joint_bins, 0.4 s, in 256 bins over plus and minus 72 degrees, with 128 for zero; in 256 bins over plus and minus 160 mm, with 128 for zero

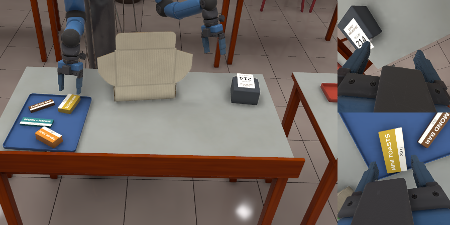R joints 26 -11 117 -6 -91 20, 380 -390 79, 20 -22 -96, -74 -68 0, 70. L joints 6 11 109 0 -101 -90, 553 263 171, 34 3 -94, -94 -10 -34, 94. Torso joints 715. Base. Camera 1682 -820 1045, -62 46 -63, 56 83 5

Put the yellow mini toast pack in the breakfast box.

129 129 120 128 135 127 180 128 128 128 128 128 128 255 128 128 128 128
